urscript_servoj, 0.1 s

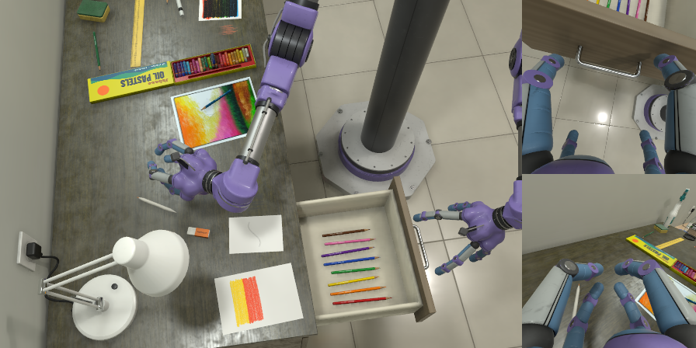R joints 41 11 43 79 122 5, 612 -624 313, -31 -88 -36, -68 47 -56, 35, tips 0 -28 179, 28 0 179, 0 27 179, -28 0 179. L joints 18 6 65 65 -95 98, 598 180 77, 9 -50 -86, -25 -85 47, 195, tips 0 110 179, 110 0 179, 0 -110 179, -110 0 179. Camera 1127 -179 1492, -41 -14 -90, -20 98 -6
servoj([0.7192, 0.1917, 0.7425, 1.3721, 2.1268, 0.0801]) # right
rq_move(209) # right
set_thumb([0.000, -0.028, 0.179]) # right
set_index([0.028, 0.000, 0.179]) # right
set_middle([0.000, 0.027, 0.179]) # right
set_ring([-0.028, 0.000, 0.179]) # right
servoj([0.3071, 0.0988, 1.1301, 1.1353, -1.6570, 1.7132]) # left
rq_move(0) # left
set_thumb([0.000, 0.110, 0.179]) # left
set_index([0.110, 0.000, 0.179]) # left
set_middle([0.000, -0.110, 0.179]) # left
set_ring([-0.110, 0.000, 0.179]) # left

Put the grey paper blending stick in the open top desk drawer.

servoj([0.7232, 0.2125, 0.7568, 1.6068, 1.9947, 0.1541]) # right
set_thumb([0.000, -0.028, 0.180]) # right
set_index([0.027, 0.000, 0.179]) # right
set_ring([-0.027, 0.000, 0.179]) # right
servoj([0.3074, 0.0991, 1.1293, 1.1364, -1.6570, 1.7126]) # left
